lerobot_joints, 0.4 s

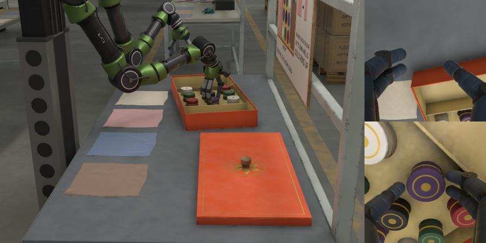R joints -36 22 87 16 -71 156, 534 139 866, 0 0 -100, -51 -86 0, 55, tips 0 -36 145, 12 35 146, -12 35 146. L joints 62 12 115 38 -105 130, 344 579 944, 0 1 -100, 100 -10 0, 50, tips 0 34 145, 12 -33 147, -12 -33 147. Torso joints 609. Base. Camera 656 -1844 1480, -12 93 -34, 99 12 -2
{"right_j1.pos": -35.5, "right_j2.pos": 21.8, "right_j3.pos": 86.8, "right_j4.pos": 16.0, "right_j5.pos": -71.5, "right_j6.pos": 156.0, "right_grip.pos": 43, "right_thumb_x.pos": 0.0, "right_thumb_y.pos": -36.3, "right_thumb_z.pos": 145.1, "right_index_x.pos": 11.5, "right_index_y.pos": 35.2, "right_index_z.pos": 146.3, "right_middle_x.pos": -11.5, "right_middle_y.pos": 35.4, "right_middle_z.pos": 146.2, "left_j1.pos": 62.0, "left_j2.pos": 11.8, "left_j3.pos": 115.4, "left_j4.pos": 37.7, "left_j5.pos": -105.2, "left_j6.pos": 129.8, "left_grip.pos": 40, "left_thumb_x.pos": 0.0, "left_thumb_y.pos": 34.0, "left_thumb_z.pos": 145.2, "left_index_x.pos": 11.5, "left_index_y.pos": -33.2, "left_index_z.pos": 146.5, "left_middle_x.pos": -11.5, "left_middle_y.pos": -32.9, "left_middle_z.pos": 146.6, "t1.pos": 609.5, "forward.pos": 0.0, "left.pos": 0.0, "turn_left.pos": 0.0}

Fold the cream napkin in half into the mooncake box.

{"right_j1.pos": -35.5, "right_j2.pos": 21.8, "right_j3.pos": 87.0, "right_j4.pos": 16.0, "right_j5.pos": -71.7, "right_j6.pos": 156.1, "right_grip.pos": 43, "right_thumb_x.pos": 0.0, "right_thumb_y.pos": -36.6, "right_thumb_z.pos": 145.2, "right_index_x.pos": 11.5, "right_index_y.pos": 35.6, "right_index_z.pos": 146.4, "right_middle_x.pos": -11.5, "right_middle_y.pos": 35.8, "right_middle_z.pos": 146.3, "left_j1.pos": 62.0, "left_j2.pos": 9.7, "left_j3.pos": 112.8, "left_j4.pos": 37.0, "left_j5.pos": -101.5, "left_j6.pos": 126.8, "left_grip.pos": 40, "left_thumb_x.pos": 0.0, "left_thumb_y.pos": 34.1, "left_thumb_z.pos": 145.2, "left_index_x.pos": 11.5, "left_index_y.pos": -32.3, "left_index_z.pos": 146.1, "left_middle_x.pos": -11.5, "left_middle_y.pos": -32.1, "left_middle_z.pos": 146.2, "t1.pos": 637.0, "forward.pos": 0.0, "left.pos": 0.0, "turn_left.pos": 0.0}
